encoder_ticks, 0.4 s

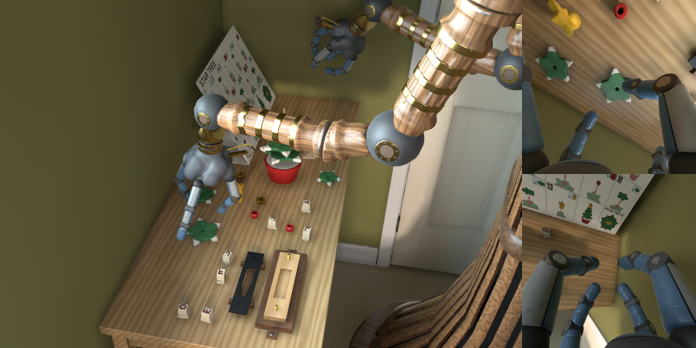R joints 20 -11 -1 113 0 -62 89, 597 -417 223, 60 -20 -78, -31 -95 1, 51, tips 0 -35 179, 35 0 179, 0 35 179, -35 0 179. L joints -3 13 1 75 0 -81 7, 674 217 89, 13 -1 -99, -99 -9 -13, 65, tips 0 43 179, 146 0 157, 0 -42 179, -144 0 160. Torso joints 671. Base. Camera 69 1177 1034, 34 -72 -60, -91 -42 0
2271,1918,2041,3331,2049,1342,3063,51,0,-35,179,35,0,179,0,35,179,-35,0,179,2011,2199,2062,2905,2046,1128,2127,65,0,43,179,146,0,157,0,-42,179,-144,0,160,671,0,0,2048

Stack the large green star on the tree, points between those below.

2271,1916,2042,3333,2050,1342,3062,51,0,-36,179,35,0,178,0,36,179,-35,0,179,2023,2274,2065,2737,2044,1138,2106,64,0,42,178,147,0,157,0,-42,179,-146,0,157,671,0,0,2048
